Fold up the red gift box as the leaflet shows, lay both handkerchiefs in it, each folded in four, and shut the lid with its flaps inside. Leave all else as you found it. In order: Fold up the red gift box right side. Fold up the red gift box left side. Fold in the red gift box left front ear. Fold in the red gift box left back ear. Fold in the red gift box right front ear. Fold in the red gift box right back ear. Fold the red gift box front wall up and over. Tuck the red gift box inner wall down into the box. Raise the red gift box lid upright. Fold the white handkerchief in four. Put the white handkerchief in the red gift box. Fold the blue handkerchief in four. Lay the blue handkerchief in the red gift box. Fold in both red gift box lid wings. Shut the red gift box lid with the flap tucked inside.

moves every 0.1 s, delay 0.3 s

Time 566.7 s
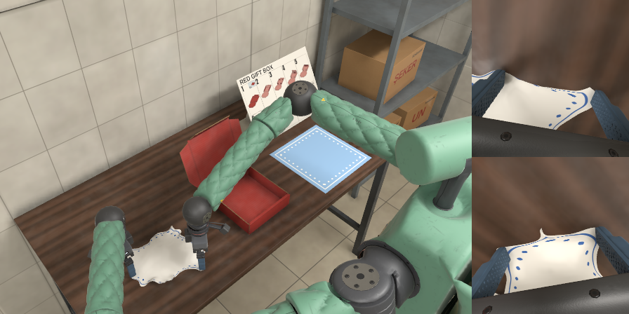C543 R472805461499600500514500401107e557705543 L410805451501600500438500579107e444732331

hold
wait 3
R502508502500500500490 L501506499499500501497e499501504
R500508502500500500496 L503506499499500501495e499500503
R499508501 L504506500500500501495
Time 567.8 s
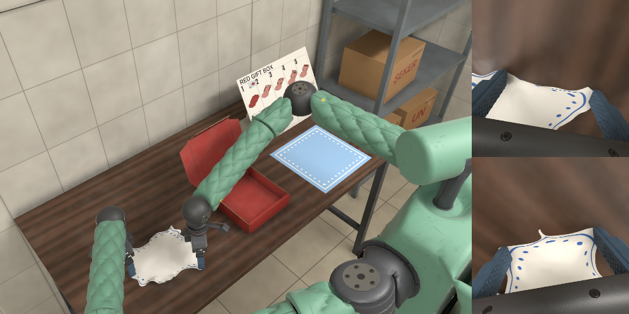C543 R471805461499600500514500401102e556705543 L410805451500600500438500578102e444732331

R500505500 L504501500
R501503500 L503499500
R501501500 L503497500
R501499500 L502496500500500500503
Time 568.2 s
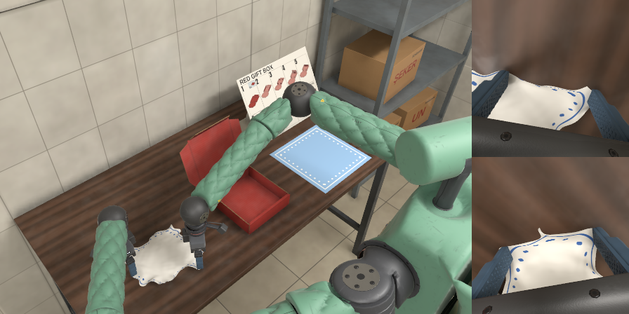C543 R470805461500600500514500401100e556705542 L411805451500600500438500579099e444732331

R502497500 L502494500500500500503
R502493499500500500503e497498496 L502490499500500500503
R502488500500501500500 L503486499
R500483503500506500500 L504482495501497500500
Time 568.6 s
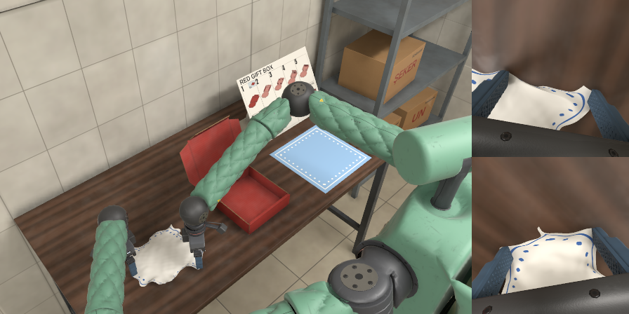C543 R470805461500600500514500401099e556705543 L411805452500600500438500579099e444731330

R499480507499512500497 L506480491501494500497
R497479509499516500500 L508479488501493500500
R497479510499517500500 L509480487501492499500
R496479511499518500500 L509479486502492499497
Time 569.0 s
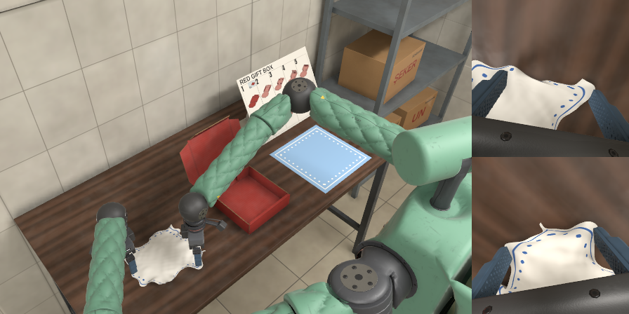C543 R469800462500600500508500400102e557701543 L412799450500600500436500577102e444730329

R496480511499519499497 L508479486502491499497e504492488
R496481511499520499500 L508480486501491499500
R496481511499520500500 L509481485501491499500
R496483511499520500500 L509484485502491500500
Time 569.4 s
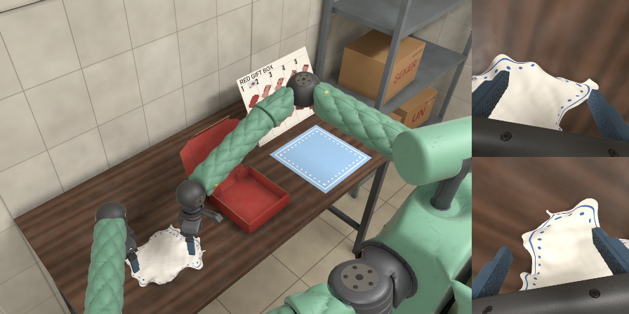C543 R468792466500600498483498401096e559697545 L415791445501600503428499569096e446728322

R496484511499520500497 L509484485502491500500
R496486511499520499500 L509486485501491499500
R496487512499520499500 L509486485501491499496
R496488511498519500500e499498499 L509488486502492499500
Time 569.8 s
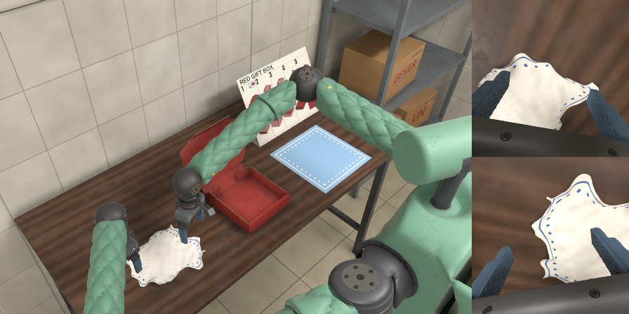C543 R465785470500600497456497410093e561693546 L418784439501600505419497559096e449724314

R496489510499518500500 L509489486502492499495
R496490510499518500500 L509490486501492499500
R496491510499518500497 L508491486501492499500
R497492511499517500500 L508492487501492500500
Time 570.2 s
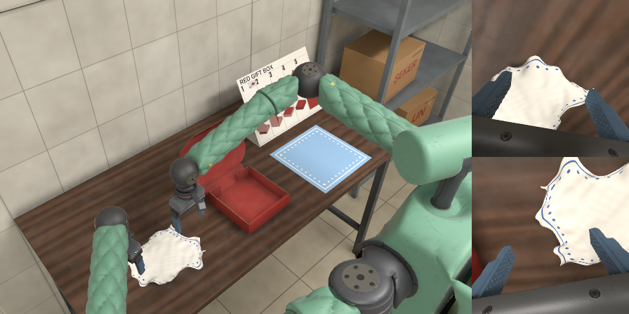C543 R463780475500600494433496426093e563690548 L421779433501600508413497548091e453722307

R497494509499515499500 L507494489501493500500
R499496505499509500500 L505496493501496500500
hold
hold
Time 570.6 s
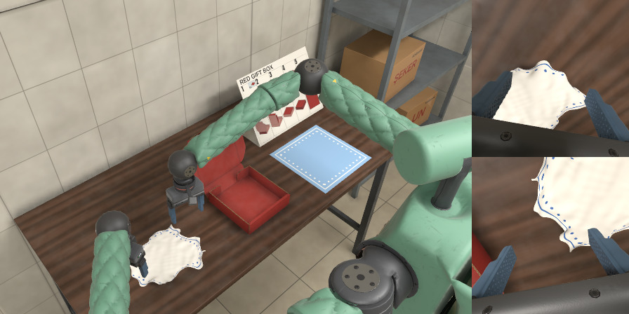C543 R461777479499600493417496445090e565688549 L424776427501600509408497538091e456720300

R501499500500500500500
L501498500
hold
hold
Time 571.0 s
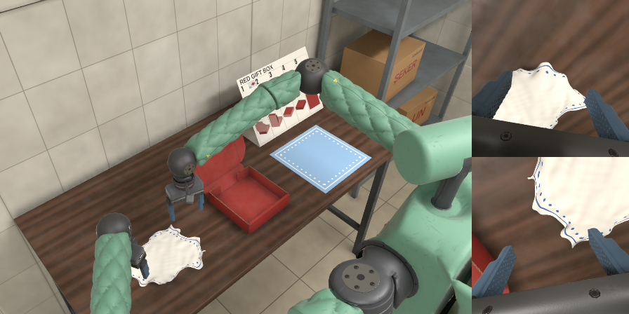C543 R461777480499600493414495450090e566688549 L425776426501599510407497536091e458720298

R497504500501503500496 L506503503499494500494
R492509501501506500491 L511509506499488500488
R489513501501508500500 L514513508498484499500
R488514502501508500492 L515514507498483499493
R488515501502508499500 L516514508498482499500
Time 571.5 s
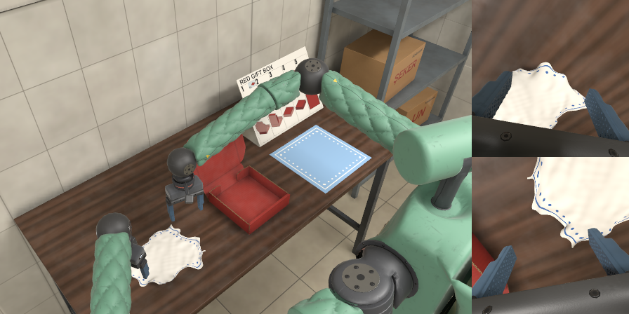C543 R460777480499600493413496451090e565688549 L425776426501600510406498533091e458720299

R488514501502508499495 L516514508498482500494
R488514501502509500500e483513484 L516515508498482500500
R487515501501509500495e484513484 L517515508498482500494
R487515502501509500500 L517514508498482499500
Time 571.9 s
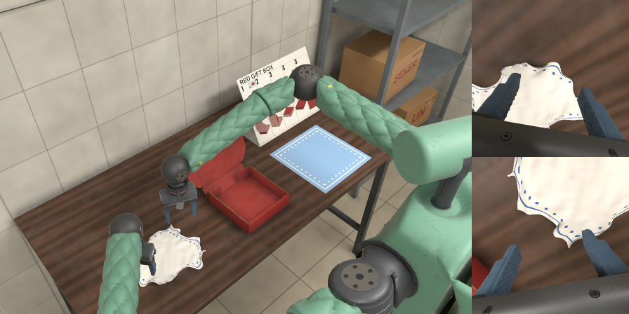C543 R455784480499600495408497461077e560691545 L431783430500600507400499510072e456722302

R488515502502508500495 L516514508498482499494e492505517
R488514501502508500500 L516515509498482499500
R488513502502508500496 L515514508498483499494
R489513501501508500500 L515513507498484499500
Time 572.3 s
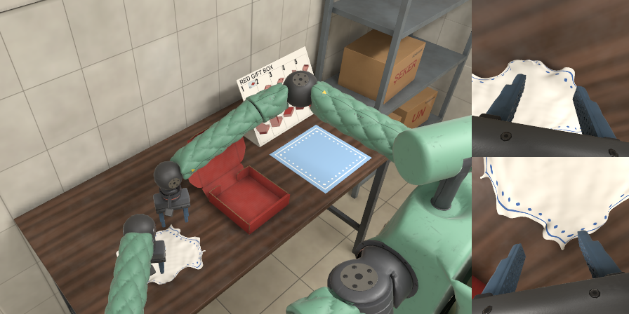C543 R449790481500600497404499473067e555694540 L437790433499600504401500484060e454724306

R491512501501507500500 L513512506498486500500
R495514500 L509514504499491500500
R499515500 L505515502
R501510501 L502509500
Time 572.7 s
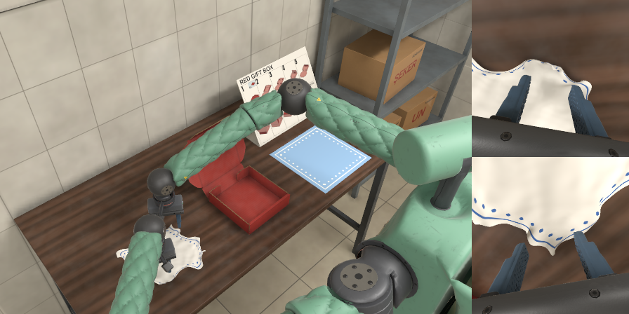C543 R443797482500600499401500484058e551698535 L443796436500600501408500460048e451726311

L501502500
hold
hold
hold
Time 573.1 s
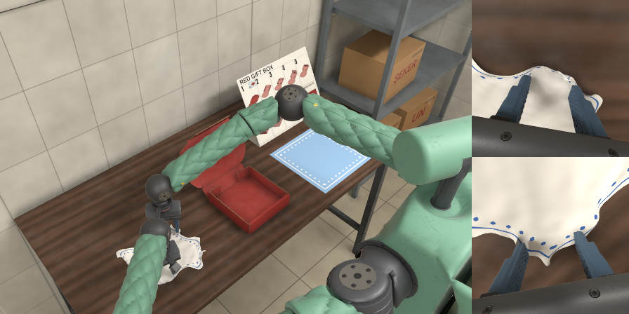C543 R441803482500600500401500488058e549702534 L445802437500600500412500452048e451729313

R501503500 L501503500
R501507500 L501507500
R501509499 L502510500
R501508500500501501503 L502509500500500500503
R502507501500501500503 L501506499
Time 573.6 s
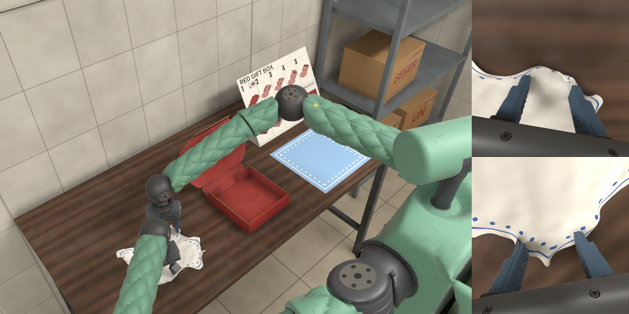C543 R442803482500600500401500488058e549703533 L445803437500600500412500453048e451729313

R501508501500501500504 L501506498500500500505
R500507502 L501506497
R500508503500501500504 L501506496499500500503
R501508503500502500500 L501506495
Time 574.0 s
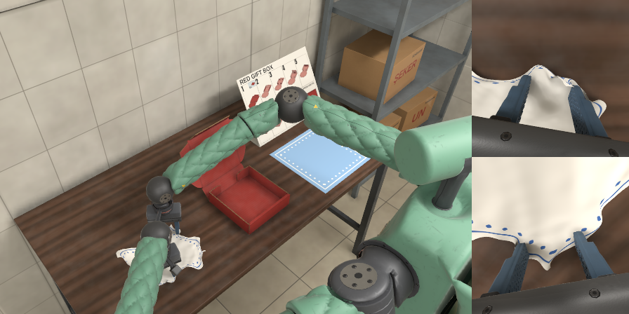C543 R442805482500600500401500489058e549704533 L445805437500600500412500453050e450729313

R501507504 L501506495499500500503
L501506495
R501508504501501500504 L501506495499500500503
R501507504501502500500 L501506494
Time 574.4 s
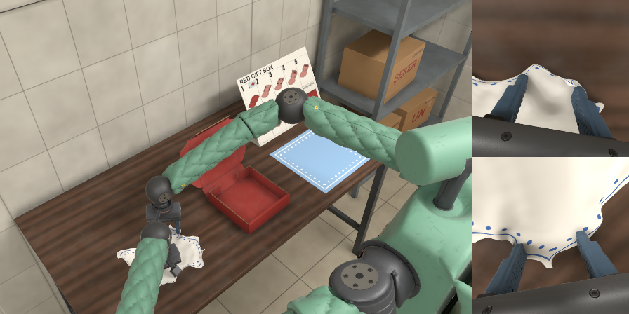C543 R441805482500600499400500490063e549705533 L445805437500600500412500453055e451730312

R501507505500502500504 L502506494
L502506494500499500500
R501507504501501500503 L502506495500499500504
R501507504 L501506494
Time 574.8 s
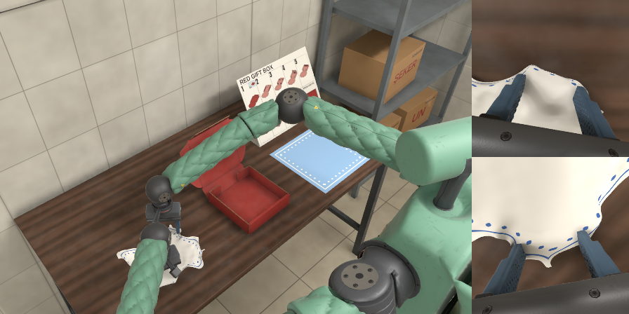C543 R441805483500600500400500492066e549705533 L445805436500600500412500453060e451729311

R501507504501501500503 L501506494499500500503
R501507505500501500500 L502506495
R501507504500501500504 L502506495499500500503
R501507505 L502506495
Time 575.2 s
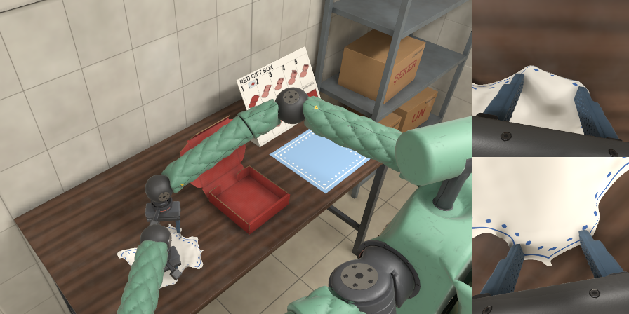C543 R441805484500600500400500493070e549705533 L445805434500600501412500452064e452729310

R501507504501501500504 L502506495499500500503
R501507504 L502506495
R501507504501501500503 L502506495499500500503
R501507505 L502506494
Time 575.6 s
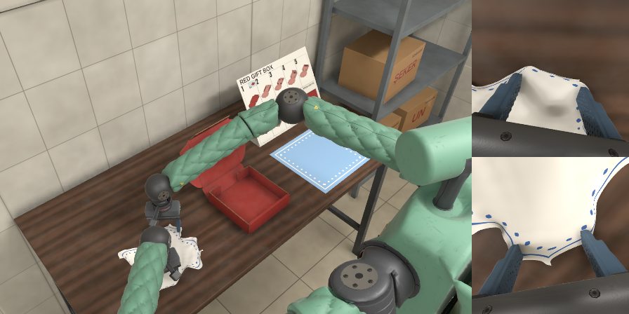C543 R440805485500600499400500494073e549705533 L445805433500600500412500452069e452729309

R501507505500501500504 L502506494499500500503
R501507505500502500500 L501506494
R501507504501502500504 L501506495500500500503
R501507504 L501506495
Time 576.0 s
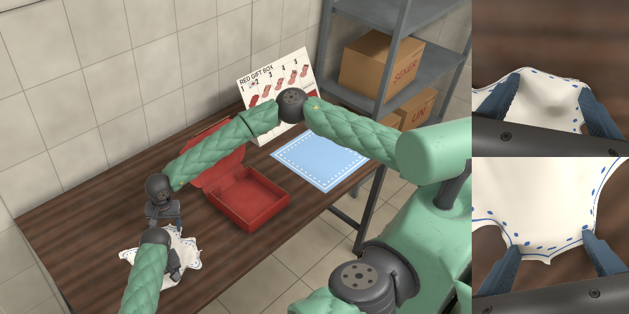C543 R440805485500600500400500495076e549705533 L445805432500600500412500452074e453728308

R501507504501501500504 L502506494499499500504
R501507505 L502506494
R501507505500501500504 L502506495
R501507505 L501506495
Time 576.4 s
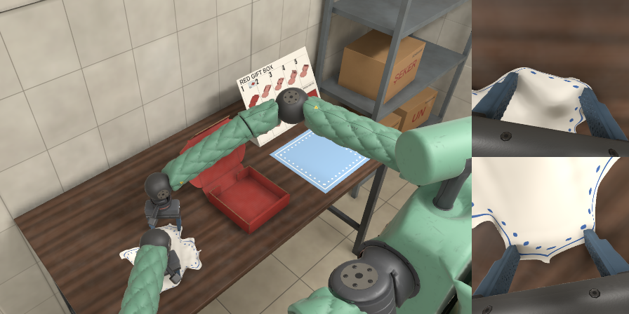C543 R440805486500600500400500497081e549705533 L445805431500600501412500452078e454728306

R501507505501501500503 L501506494499500500505
L501506494
R501507504501501500504 L502506495499500500503
R501507505 L502506495
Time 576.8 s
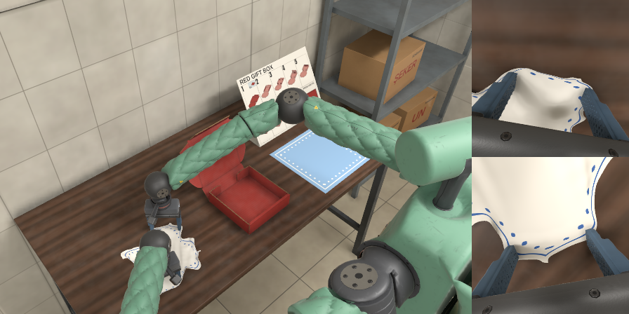C543 R439805487500600499400500498085e549706534 L445805430500600500413500451081e454728306

R501507505500501500504 L502506495499500500504
R501507505 L502506494
R501507504501501500503 L502506494499500500503
R501507505 L502506494
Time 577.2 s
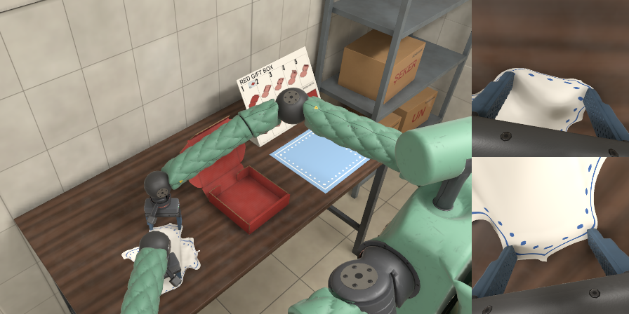C543 R439805488500600500400500499088e549706534 L445805428500600500413500451087e455727305

R501507505501500500503 L502506494499500500504
R501507505 L501506494
R501507505501501500504 L501506494499500500503
R501507505 L502506494
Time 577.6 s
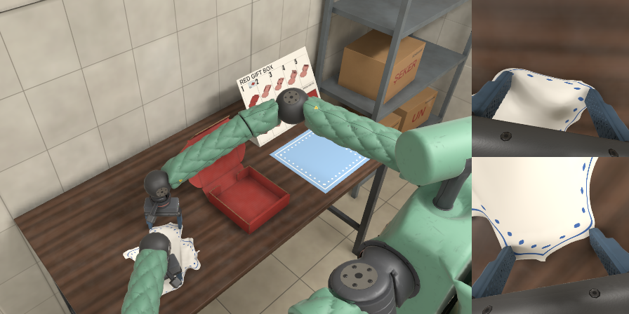C543 R439805489500600499400500500093e549706534 L446805427500600500413500451092e455727303

R501507505501501501503 L502506494499500500504
R501507505 L502506494
R501507505 L502506495
hold
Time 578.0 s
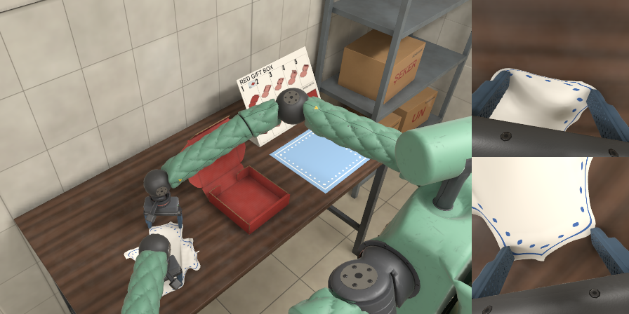C543 R439805489500600499400500501097e549706534 L446805426500600501413500451096e456727302

R501507503500500501500
R501507503 L501506497
hold
L501506498499500500497
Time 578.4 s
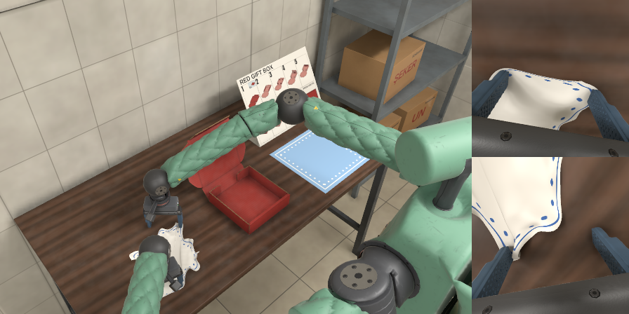C543 R438805490501600500400501501099e549706534 L446805425500600500413500451099e456726301

R501507501 L501506499
R501507500501500501496 L501506501499500500495
R501507498 L501506502
R502507496500500501493 L500506503500500500497
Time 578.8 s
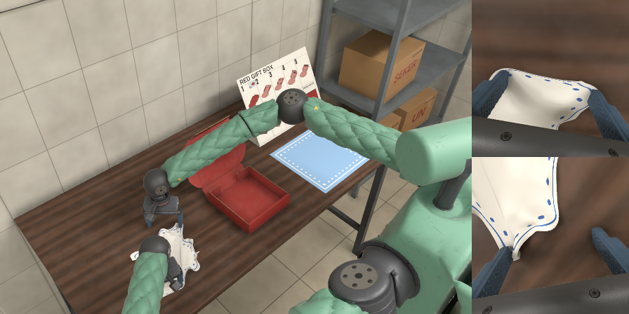C543 R438805490501600499400501501099e549706534 L446805425500600500413500451096e456726301

R502507495 L500506504
R502507494 L501505505
R502506494 L501503503
R502504495 L501501501
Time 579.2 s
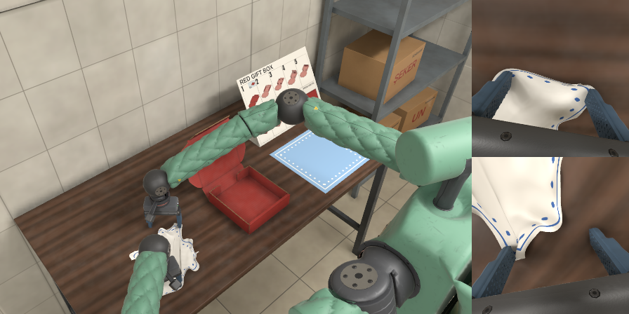C543 R438805490501600500400501502093e549706534 L446805426500600500413500451091e456727302

R502502495 L501499500
R502500496 L501497500
R502499497 L502495500
R502497498 L502494500
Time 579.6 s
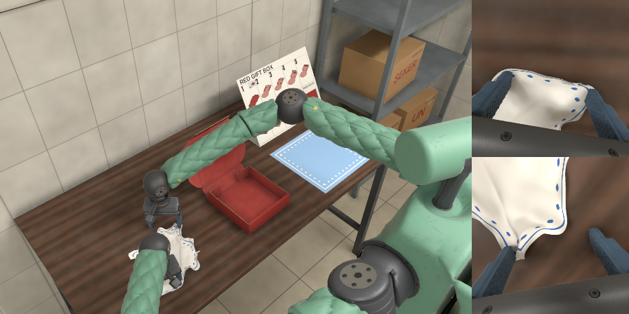C543 R438805490501600500400501502092e549706533 L445805427500600500413500451091e455727303

R502492499 L502491500
R503487499500499501500 L501488500500501500500
R507483497500494501500e499494498 L497485502500506500500
R512482494500488501500 L493485503501512500500
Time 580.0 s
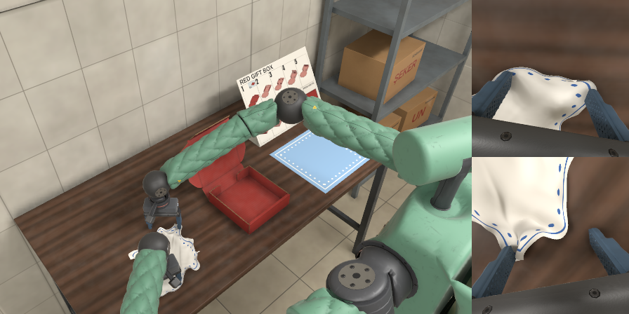C543 R438805488501600500400501502092e549705534 L445804427500600500413500451091e456727303

R515481492500484501500 L490484504501516500500
R516482491501482501500 L489484504501517500500
R516481491501482501500 L489483505501518500500
R517481491500482501500 L488484505501518500500
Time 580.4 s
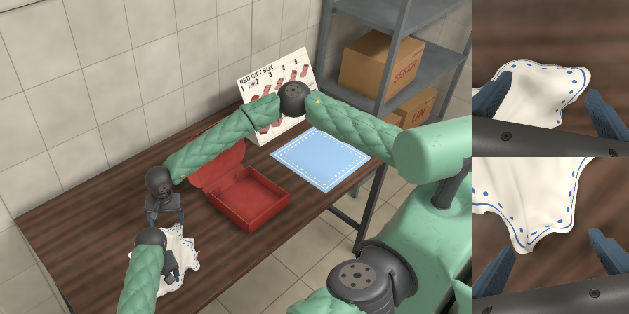C543 R442798487499600500400499490092e551700536 L443798427500600501408501461091e456725303

R517481490500481501500 L488484505501519500500
R518483490500480501500 L488485505501519499500e495497508
R518484489500480501500 L487485504502519499500
R519485490500480501500 L488485505502520500500
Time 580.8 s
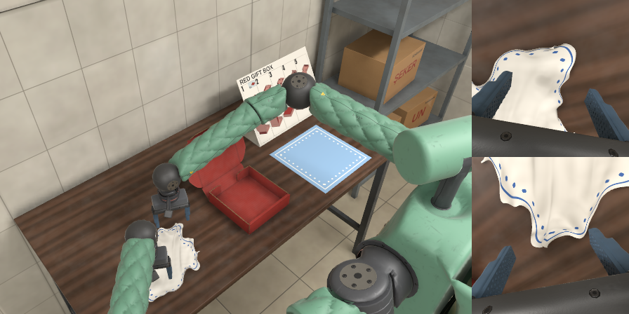C543 R448791483498600501406498465092e555695539 L438792429501600502401502486091e455725303

R518486490501481501500 L488487504501520500500
R518487490501481501500e503496502 L488488505501520500500
R518488489500480501500e503496502 L487488505501520500500
R519488490500480501500e504499504 L487488505502520500500
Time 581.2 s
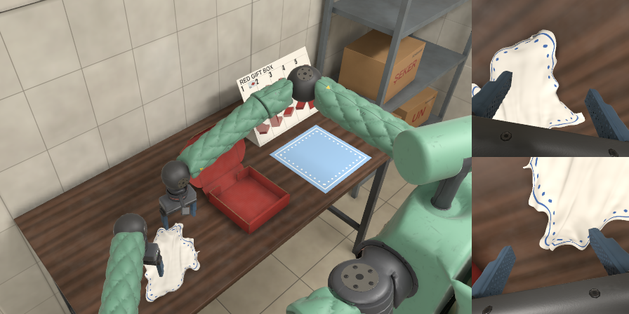C543 R455785479496600500421497439092e559691543 L432786431503600504401502515091e454723305

R519489490500480501500 L487489505502520500500
R518490490501481501500 L487490505501520500500
R517492491501482500500 L488490505501520500500
R516492491500483500500 L488491504501519499500
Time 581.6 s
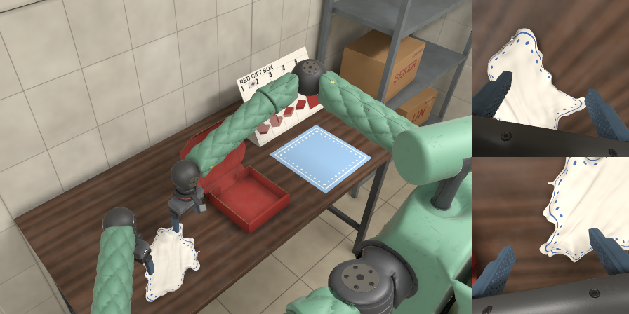C543 R462780475494600500441496419092e563687546 L426782433505600505410502543091e453723307

R515493491500483501500 L488492504501519499500
R514495492500485501500 L489492505501518500500
R510497495500491500500 L489493504502518500500e494498513
R505498498500497500500 L489494504502517500500e495500511
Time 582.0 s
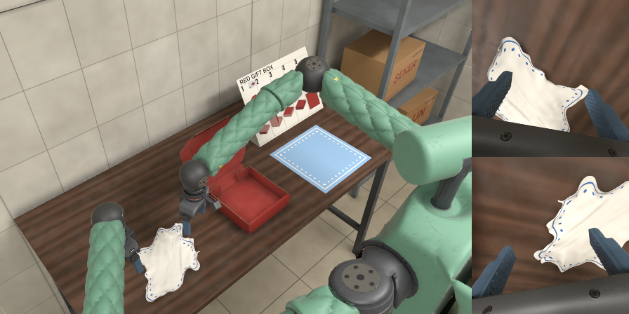C543 R468777471494600499464496407092e566686549 L421779435507600505425503566091e451723310

L489494503501516500500e495501511
L491495503501515500500
L495496503501509500500
L500498501500504500500
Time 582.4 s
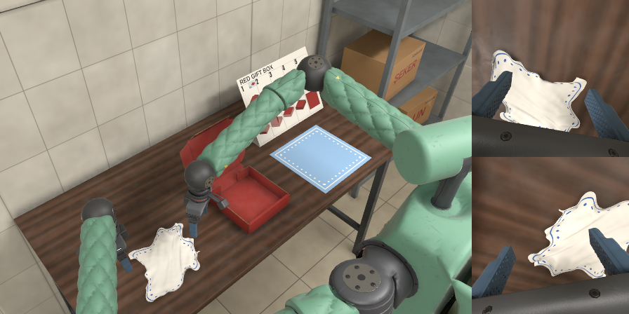C543 R471777469493600498475496403092e567685550 L415777437509599505445501583091e450722313

L502498500
hold
L501498500
hold
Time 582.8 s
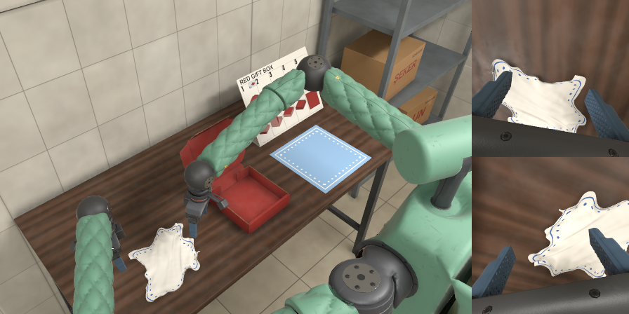C543 R471777469493600498474496403092e567685550 L413776438510599504455501589091e449722315

R500502498500498500496 L503502502500502501494
R499507495500496499500 L506506507500507502500
R498511493501494499493 L509511512500512502489
R497513491501492499500 L511513514500513502500
R497515491501491499500 L512514515500514502495
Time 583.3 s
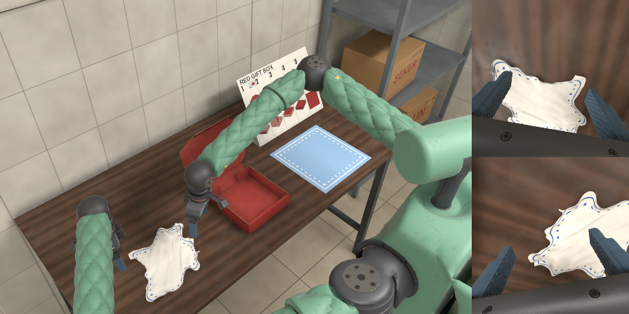C543 R471777469493600498475496403092e567686550 L413776438509599504455501590091e449722315

R496515491500491499500 L512514515500515502500
R496514490501492499495 L511514515500515502495
R497515489501491499500 L511515516500515503500
R497515490501491499497e485516487 L512515517500515503494
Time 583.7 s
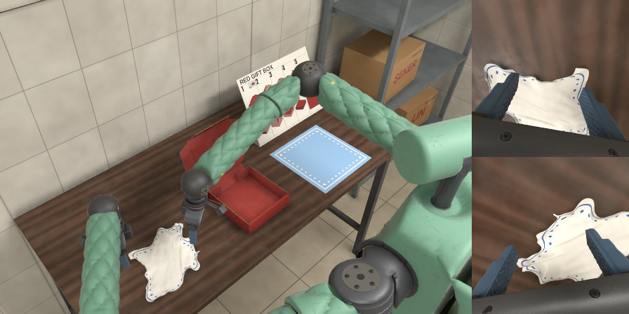C543 R469783466495600498486498401085e563690547 L417782443507600502472500596075e447725320

R496515491500492499500e486515487 L511514516500515503500
R496514490500492499500 L512514516500515502495e494506520
R497514491501492499500 L511514514500515502500
R497513491501492499495 L511513515500514502496
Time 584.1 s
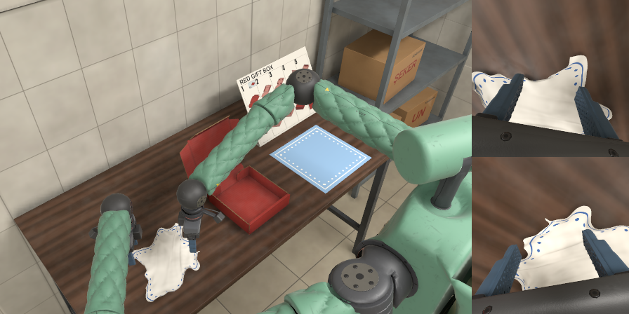C543 R467790462497600499498499400077e558694543 L421789450504600501493499600064e445727325

R498513491501492499500 L510512514500513502500
R498513494500494500500 L507513510500510502500
R499515497500497500500 L504515505
R501513499 L502513501
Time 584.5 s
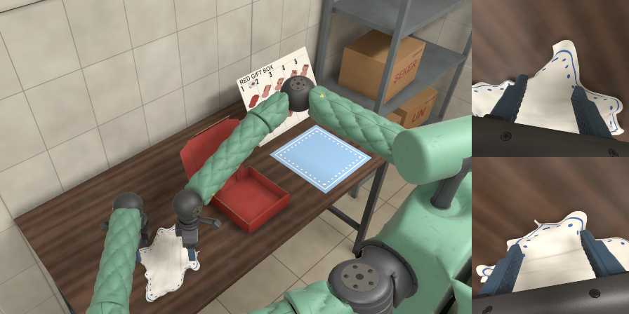C543 R465796458499600500510500400072e554698539 L425796456502600500515500599055e443729331

hold
hold
L502498500
L502498500
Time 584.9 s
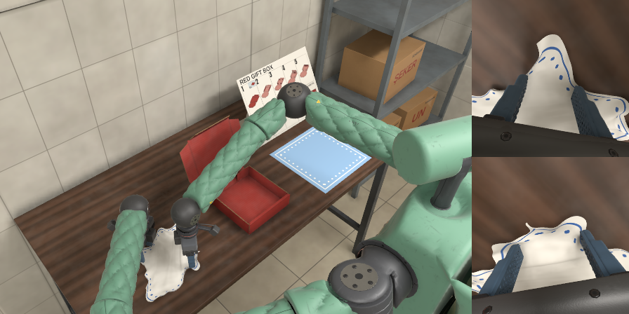C543 R465803456500600500515500401072e552703537 L427802459500600500524500597055e443732334

R501499501
hold
R501499501
hold
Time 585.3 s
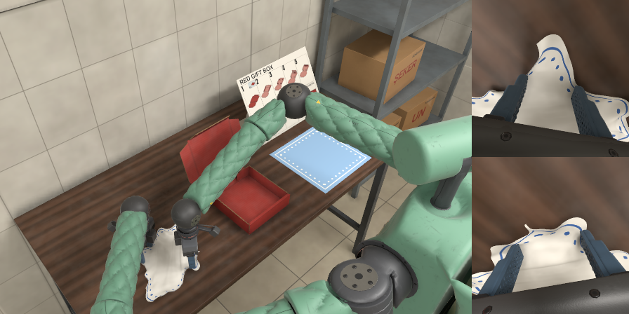C543 R465803456500600500515500401072e552703537 L427802459500600500524500597055e443732334

hold
hold
R501503500 L501503500
R501508500 L501507500
R501511500 L501511500
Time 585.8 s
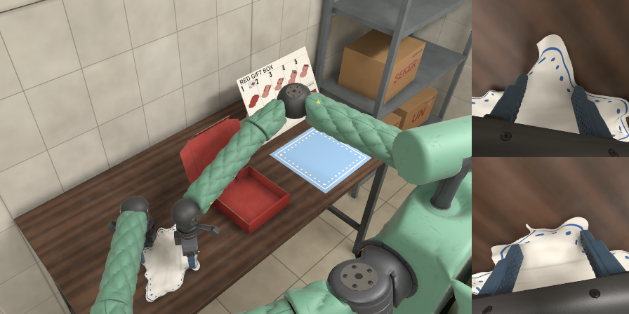C543 R464803456500600500515500401072e552703537 L427802459500600500523500597055e443732334

R501510500 L501511500500500500503
R502510501500501500503 L500508499500499500500
R503510501 L499508499500498500505
L498508499500497500500
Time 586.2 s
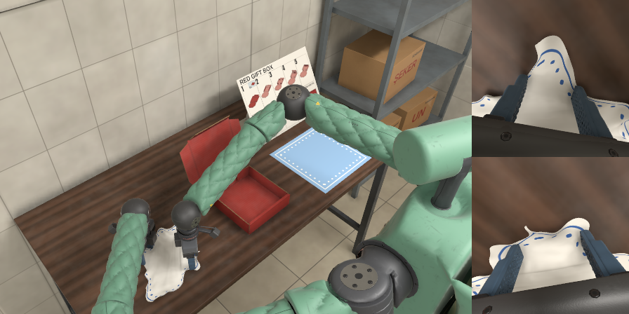C543 R464805456500600500515500401072e551704537 L427805459500600500523500597055e443733334

R504510501500500500503 L498508499500497500503
R504510501500501500500 L497508498
R505510501500501499503 L497508498500498500504
R505510501500501499500 L497508498500497500500
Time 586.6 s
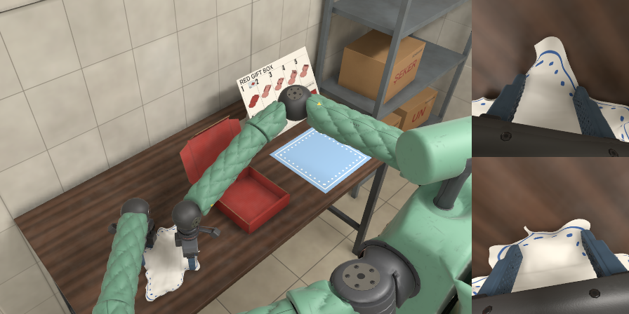C543 R465805457500600500514500401076e551705537 L426805459500600500521500598062e443733335

R505510501500501500503 L498508498500497500503
R506510502 L498508498500498501500
R506510502500501499503 L498508498500498501503
L498508498
